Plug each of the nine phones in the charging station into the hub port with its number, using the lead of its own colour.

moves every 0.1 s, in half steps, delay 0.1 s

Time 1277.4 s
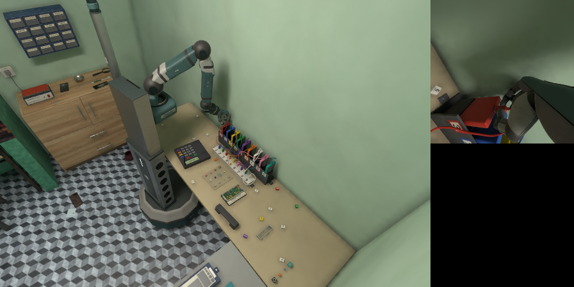C546 R525766556533589467576496565000t516536606i518558609m507545563e485631551

hold
hold
R496512498498498500500
R498512496
R496514496500502502500
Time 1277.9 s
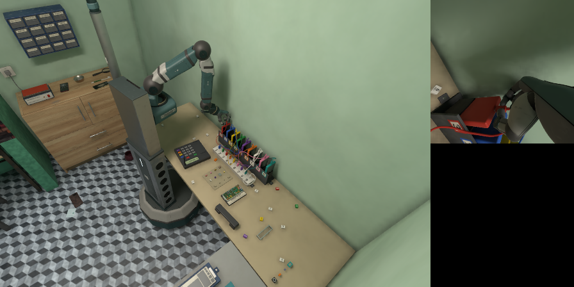C546 R525767556534588467575496566000t517536606i518558609m507545563e485631551

R496510496502504504500
R496510498
hold
R496512498
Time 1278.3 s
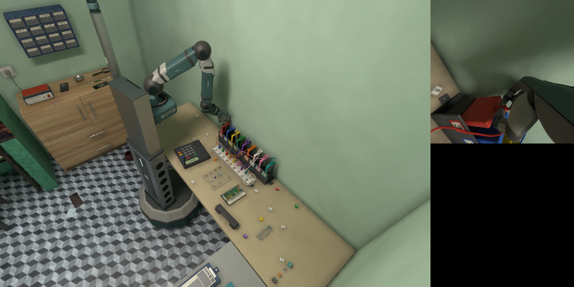C546 R525767556532589468576496564000t516536606i518558609m507545563e485631551

R496512498498500500500
hold
hold
R498508498
R498504500
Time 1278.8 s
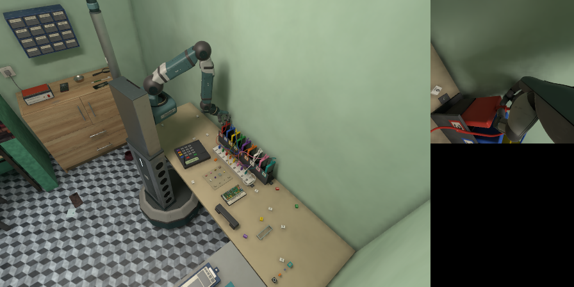C546 R525767556533589467576496565000t516536606i518558609m507545563e485632551

R500502500
R500500500
R500498502500498500500
hold
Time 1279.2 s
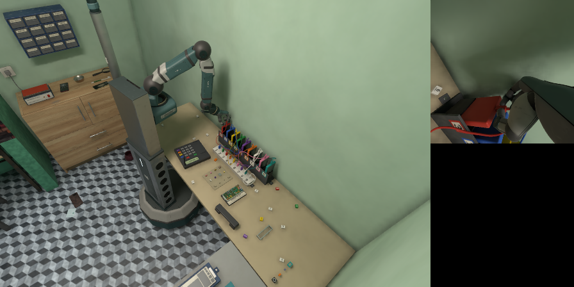C546 R525767556532589467576496565000t517536606i518558610m507545563e485631551

R500498500500500500500
Rt505525482i506475480
hold
hold
Rt504523484i505477482
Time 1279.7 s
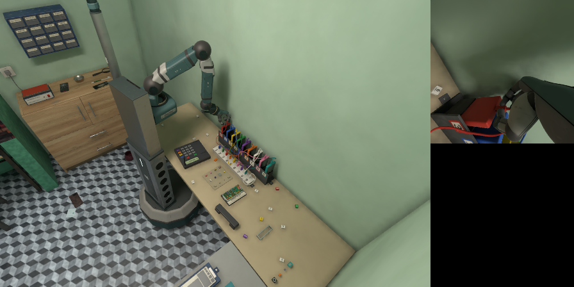C546 R525767556532589467576496565000t517536607i518558610m507545563e485631551

R500500500t503513492i503487490m500499504
Rt501500499i500501496m499501507
Rt501495500i499506498m499499510
R498498502t501494500i500506499m500500510
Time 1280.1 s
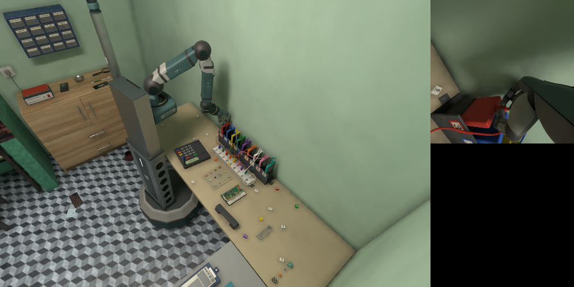C546 R525767556532589467576496565001t517536606i518559608m506544567e485631551

R497496506500498500500t500493500i499506500m500500508
R493490509t500497500i500502500
R491482509500496500500t500500501i500499500m500501504
R489482507t500501500m500501502
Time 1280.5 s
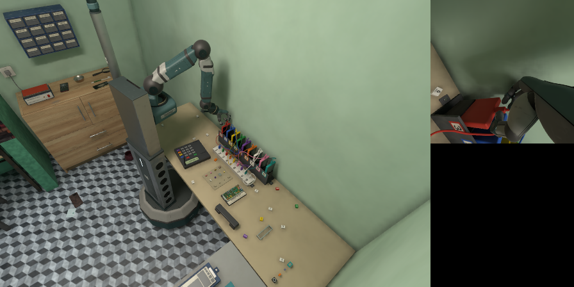C546 R523765557533589468575496566010t518529606i518565607m506544576e483629552

R490486505i500499500m500500499
R494492503
Rm500500498
hold
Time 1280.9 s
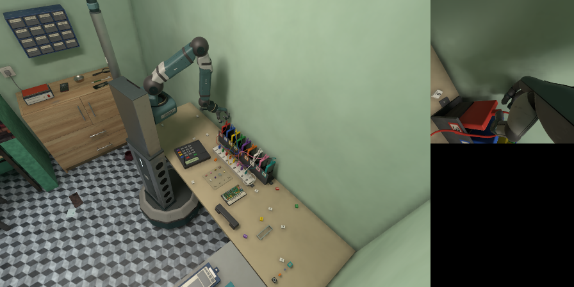C546 R522762558533589468574496567009t518530606i518564608m506544576e482627553

R500498500m500500499
hold
R500500500
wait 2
R481484510501496506500
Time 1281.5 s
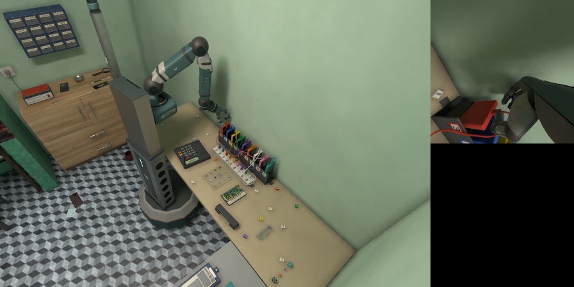C546 R522762558533589468574496567009t518530606i518564608m506544575e481626553

R460468518499496512500
R445462508500500522500
R439464492501508532500
R442468482500512536500
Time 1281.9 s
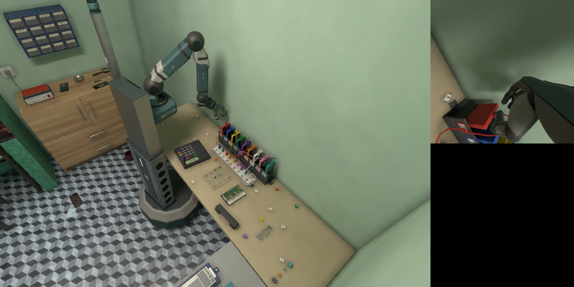C546 R512756560522592468574505567009t518530606i518564608m506544575e471615552

R449474477500514534500
R462482480499512526500
R476490486500508518500
R489494491499506510500
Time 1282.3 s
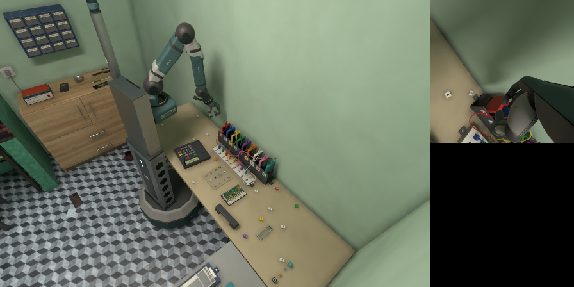C546 R501751556499594467577521560009t518530606i518564608m506544575e463608549

R496498496499502506500
R498498498
hold
hold
